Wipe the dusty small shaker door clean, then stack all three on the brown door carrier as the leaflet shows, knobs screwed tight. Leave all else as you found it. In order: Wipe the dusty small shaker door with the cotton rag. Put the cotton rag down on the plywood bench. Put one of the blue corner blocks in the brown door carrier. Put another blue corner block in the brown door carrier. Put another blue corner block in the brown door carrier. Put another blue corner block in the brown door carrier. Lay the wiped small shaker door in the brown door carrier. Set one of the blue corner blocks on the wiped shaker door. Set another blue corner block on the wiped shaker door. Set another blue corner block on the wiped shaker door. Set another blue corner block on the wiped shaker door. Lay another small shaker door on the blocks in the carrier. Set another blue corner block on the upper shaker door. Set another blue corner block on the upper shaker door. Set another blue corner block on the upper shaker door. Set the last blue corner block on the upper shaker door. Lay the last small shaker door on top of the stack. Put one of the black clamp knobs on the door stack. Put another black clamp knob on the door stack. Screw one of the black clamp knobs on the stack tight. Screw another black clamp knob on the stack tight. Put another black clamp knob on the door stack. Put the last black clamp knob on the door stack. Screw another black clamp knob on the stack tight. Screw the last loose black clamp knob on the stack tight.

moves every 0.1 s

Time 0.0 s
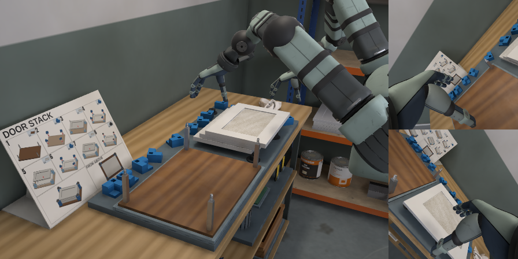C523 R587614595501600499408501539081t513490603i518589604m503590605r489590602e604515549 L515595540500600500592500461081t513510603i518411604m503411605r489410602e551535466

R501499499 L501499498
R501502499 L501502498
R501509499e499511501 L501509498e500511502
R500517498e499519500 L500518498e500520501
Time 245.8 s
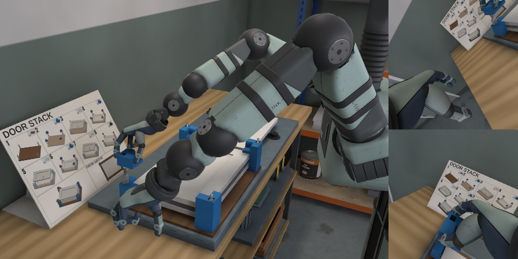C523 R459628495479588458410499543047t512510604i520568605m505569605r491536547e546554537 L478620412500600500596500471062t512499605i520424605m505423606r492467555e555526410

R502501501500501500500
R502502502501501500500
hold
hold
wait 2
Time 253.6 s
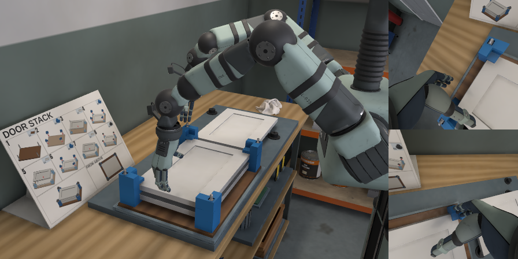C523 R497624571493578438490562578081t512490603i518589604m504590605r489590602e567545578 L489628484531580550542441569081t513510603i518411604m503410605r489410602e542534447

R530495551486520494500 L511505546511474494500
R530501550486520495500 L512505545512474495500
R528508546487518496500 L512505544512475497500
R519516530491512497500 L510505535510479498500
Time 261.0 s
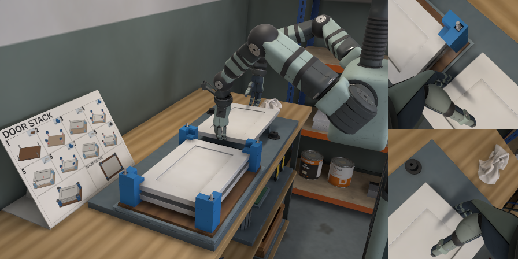C523 R563641664462567437535574558081t512490603i517590604m503592604r489591602e630557654 L530641596524568570522426564081t513510603i518411604m504409605r490409602e552548527

R494454486m500477502r500484503 L509454511m499522502
R494449484 L508449510
R489453474 L504453500
R482462462i500490503m500478501 L498462488m500523502
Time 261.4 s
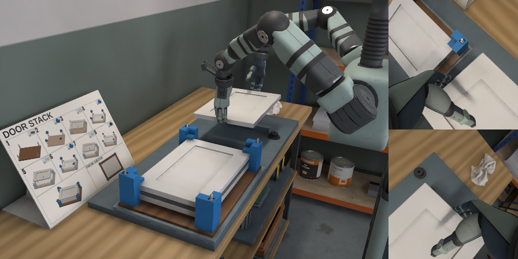C523 R564625664462568437535573558081t512490603i517588605m503591605r489590602e632548650 L529624596523568570522426564081t513510603i518411604m503409605r489409602e556539521

R476475449496499503500i500491503r501486503 L492475476505501499500
R473488441 L489488467506501499500i499510503r500517503
R474497437495500504500m499477501r500486503 L488495463m500524502
R474498436 L487496463m500524501
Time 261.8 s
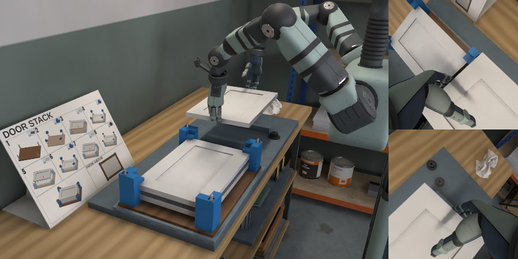C523 R556617644461568438535573559081t512490603i518588605m504591605r490590602e629544647 L522617576523568570522426564081t513510603i518411604m503408605r489409602e556533507

R474497437i499492502 L488496464m500525501
R473495437496499504500 L489496464505501499500
R472496436i498492502 L488496464
R473497436495499504500m499476501 L487497464506502499500
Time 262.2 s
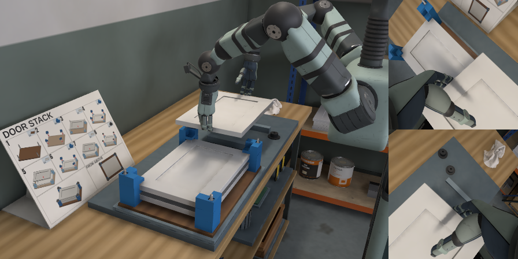C523 R548617624460568439535573559081t512490603i518588605m504591605r490590602e622543642 L514616555522568570523427564081t513510603i518411604m504409605r489409602e556531494

R472497436e471505487 L486498464m499526501
R473496436495499504500i499493502e469506484 L486497464r500517503
R473496436 L487496464505501499500
R473496436495499505500 L488496465e500504479
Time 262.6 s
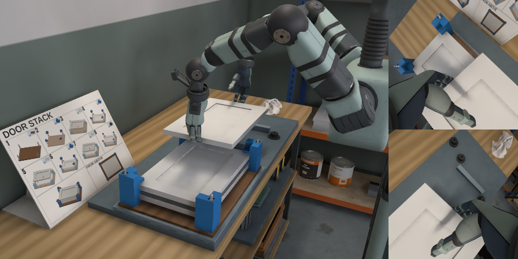C523 R539618603460568439534573559081t512490603i518588605m503591605r490590602e611543634 L505616534522568570524427564081t513510603i517412604m503409605r489410602e557531483

R474496436 L489497465506501499500m500527501e498505481
R474496436i499494502m499475501 L488498465i500509503
R473496435 L487498465
R474496436495499505500 L487499465
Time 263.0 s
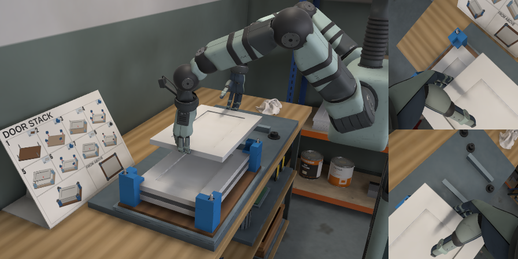C523 R531618582459568439534573560081t512490603i517589604m503591605r489590602e599543621 L497616513521568571525427563081t513510603i518412605m503409605r489410602e558532476

R475498437 L487501467505502498500i499508502m500527501
R476501440 L489504470
R482509452m500474501 L496512482505501498500m500527501
R488517468i500493501m500474500 L503519498i500507502
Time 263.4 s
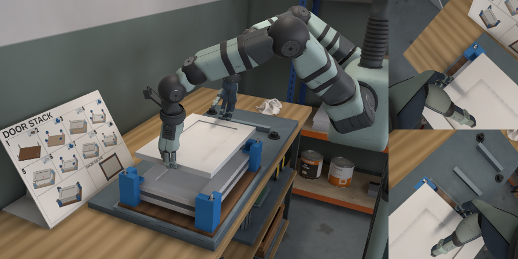C523 R524620563459568440533573560081t512490603i517589604m503591605r489590602e591545607 L489619494521568570526427563081t513510603i518412605m504410605r490411602e555536471

R493513479m500473500r500486502 L507515509
R495504484 L508506514i499506502
Ri499494501m499473500 Lm499528500
Ri499495501 L509499515i499506501
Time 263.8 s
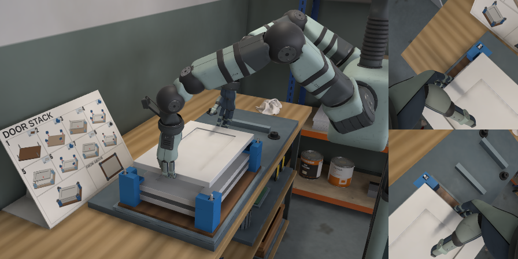C523 R523625562459568440533573560081t512490603i518588605m503590605r490590602e589548606 L489623493521568570526427563081t513510603i518412605m503410605r490411602e553538471

Ri499495501 Lr500515503
R495496484i499496501r500487503 Lm500528500
Ri499497500m500473500 Li500505501
hold
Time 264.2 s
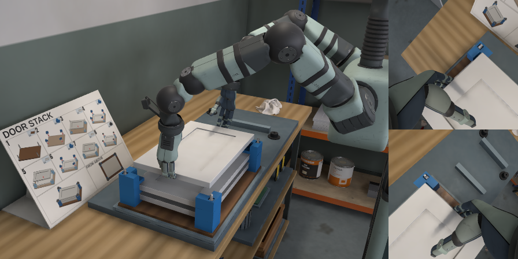C523 R523625562459568440533573560081t512490603i517588604m503591605r489590602e589548606 L489623493521568570526427563081t513510603i518412605m503410605r489411602e553538471

Ri500498500 Li500505501m500528500
R497496484i500498500m500472500 Li500504501
R496498485i500499500 L508500514506501498500i499503500r500514502
R495503487495499505500 L507506513507501499500
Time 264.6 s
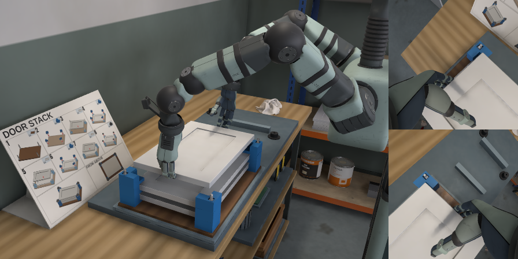C523 R523625562459568439532573560081t512490603i518589604m504591605r490590602e589548606 L489624493520568570526427563081t513510603i518412605m503410605r490411602e553539470

R494508489i499499499m499471500 L505512513i499502500
R495512489i499500499 L506515513i500501500m500528500
R496513488i499501499r500487503 L507515513i500500499r500512503
R497513488i500501499m500471500 L508514513i500499499
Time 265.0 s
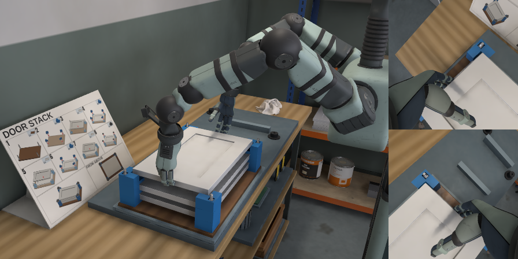C523 R522631562458568439531573560081t512490603i517589604m503591605r489590602e587552607 L488630493520567571527426562081t513510603i518413605m503411605r490412602e551542469

R497510487i500501499 L508512513i500499499
R497504487i500502499 L508506513i500498499r500511502
Ri500502498 L508501513i500497498
R496499487i500503498 Li500497498
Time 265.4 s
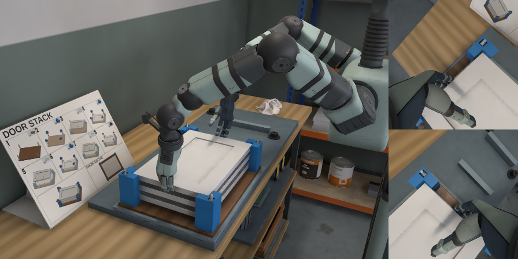C523 R522634562458568439531573560081t512490603i517588604m503589605r490589602e587553607 L488633493520567571527426562081t513510603i518412604m503410605r490411602e550544469

Ri500504498r500489503 L507500513i500497498
Ri500504498 Li500496498r499510502
Ri501504497 Li500496498
R498499490i500502499r500490502 L506500509i500496497
R502499498i500501500 L502500501i500496497r500509502
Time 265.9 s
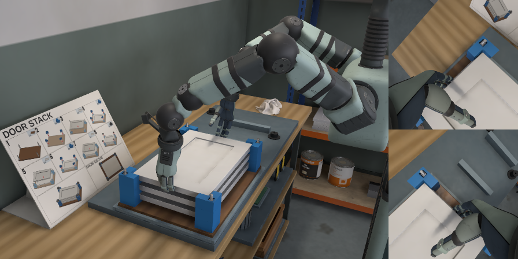C523 R523635563458567439531574560081t512490603i518589604m504587605r490587603e587553607 L488634492520567572527426561081t513510603i518411604m503412605r489413603e549544469

R505494504i500501500m499473500 L498495495505500498500i500499500
R505482506i500501500m500477500r500495501 L498483494m500523500r500505502
R505471505m500483500r500501500 L500472495i500501500m500516499r500498500
R505468504m500497500r500508498 L501468498i500501500m500505500r500492498
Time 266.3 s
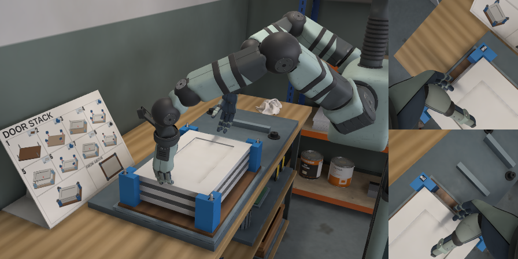C523 R524627565457564437529576558074t512490603i517589604m503564606r490581604e590550612 L487626489521564574526424559075t513510603i518411604m503435606r489418604e551543467

R503473503m500519500r500509498 L501473498m500485501r500492498
R501486501m500523499r500507498 L501486500m500481501r500494498
Rm501518498 L500496500m500482499
Lm500489498
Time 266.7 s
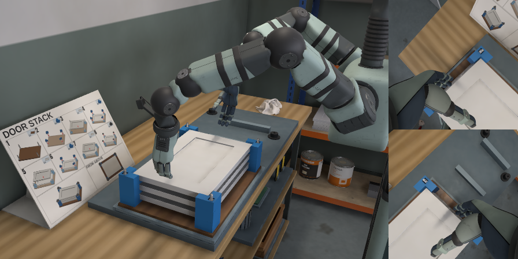C523 R524622566457564436529577557081t512490603i517589604m503588606r490590602e592547612 L486621489521564574526423558081t513510603i518411604m503415606r489410602e552541468

hold
Lm500497499
hold
R502499502 L503498501
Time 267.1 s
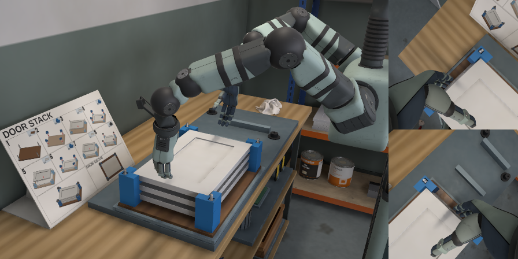C523 R525622566457564436529577557081t512490603i517589604m504589605r490590602e592547613 L487621489521563574526423558081t513510603i518411604m503410605r489410602e552541468

R503499502 L503498502
R503499502
R502499501
hold
hold
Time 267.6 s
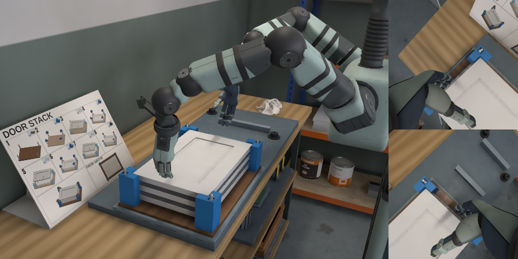C523 R525622566456564436529577557081t512490603i517589604m504589605r490590602e593546613 L487621489521563574526423558081t513510603i518411604m503410605r489410602e553541468

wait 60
Ri501500500r500497501
Rr500480500
Ri502500500m501500500r501451484
Rr502450462
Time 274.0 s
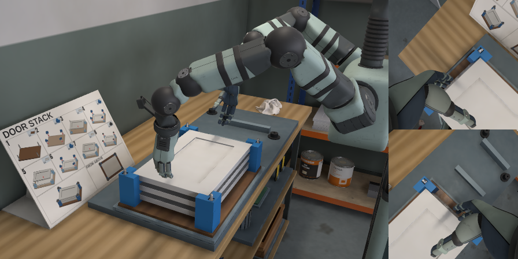C523 R525622566457564436529577557081t512490603i519589604m504589605r490565601e593546613 L487621489521563574526423558081t513510603i518411604m503410605r489410602e553541468

Rr502469456
Rr501491469
hold
hold
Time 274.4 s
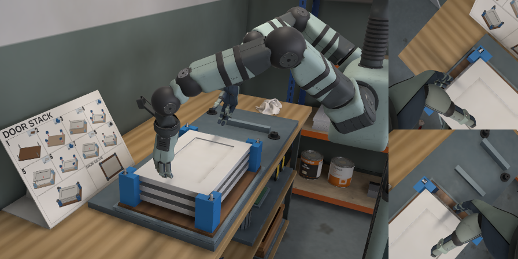C523 R525622566457564436529577557081t512490603i520589604m505589605r491534557e593546613 L487621489521563574526423558081t513510603i518411604m503410605r489410602e553541468

hold
hold
hold
R503503515503492499500t500501500i500495501m501498500 L501499503497506501500
R505506530506484497500t500504501i500492501m501494500 L501498505494512502500
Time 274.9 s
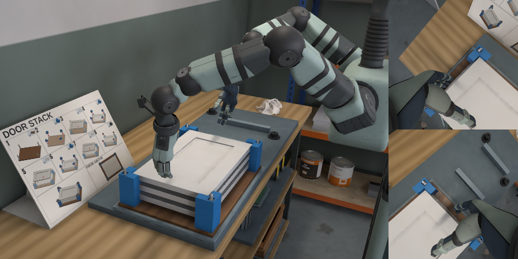C523 R525622568460565436527576560081t512490603i520588605m505589605r491534556e593546613 L487621489524565573528424558081t513510603i518411604m503410605r489410602e552540469

R506508542508477496500t500508501i500489501m500491500 L501497508492517504500
R507510548510473496500t500510501i500490500m500489500 L501497509490521505500
R507511549512472497500t500511500i500490500m500489500 L501498508490523506500
R508512549513471497500t500511500i500496500m500489500 L501498508491524507500
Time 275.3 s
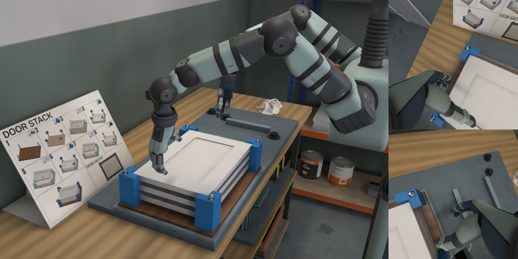C523 R528628591492577437501563578059t512503605i519573605m505575605r491534556e594545614 L487620493539577550554436555081t513510603i518411604m503410605r489410602e551538480

R508511547512471499500t500505500i500495500m500495500 L502498508492523508500
R508511548512471500500t500504500i500496500m500495500 L502498508492523509500
R509511548512472501500i500499500m500499500 L503497509493523510500
R509512549512471503500t501510500i500497500m500495500r500500498 L503497509494523510500
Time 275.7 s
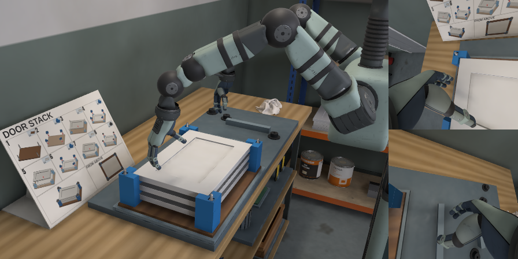C523 R531634612515587453466549580050t512508605i519570605m505570605r491534556e595544614 L487620495542587526578451539081t513510603i518411604m503410605r489410602e553534488

R509512549512471505500t500502500i500499500m500499500r500500499 L503498508495523511500
R510512548511471505500t500504500i500497500m500498500 L503498508496524511500
R510511547510472506500t500498500i501500500m500501500r500500501 L503498508497524511500
R510512548510472507500 L503498508498523512500
